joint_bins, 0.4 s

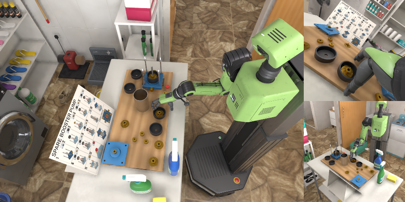R joints -14 14 136 -74 22, 417 -210 70, 22 2 -98, 96 -21 21, 96, tips 15 -12 123, 23 102 126, 7 107 125, -10 41 66. Torso joints 731. Base. Camera 531 427 1169, -5 -54 -84, -98 18 -7

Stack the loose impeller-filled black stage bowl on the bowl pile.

90 144 127 211 130 212 128 142 130 128 117 129 128 118 128 128 128 128 128 128 128 128
